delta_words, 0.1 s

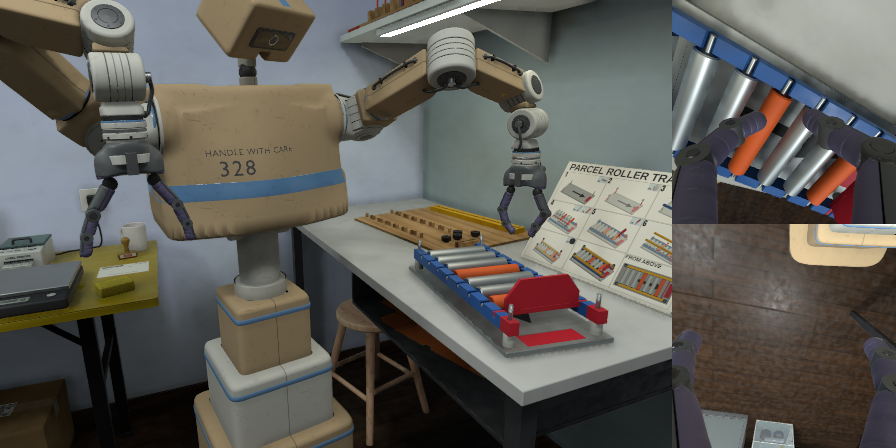R -303 183 669, 0 100 0, 87 0 49, 126, tips 0 -74 146, 0 74 147. L 414 278 1005, 1 100 -1, 70 -1 -72, 28, tips 0 23 146, 0 -22 147. Base. Camera 428, -1 24 97, 100 3 0

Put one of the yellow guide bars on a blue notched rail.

Ri500500500 L right 11 away 54 ccw 8t500500500i500500500 B500500500
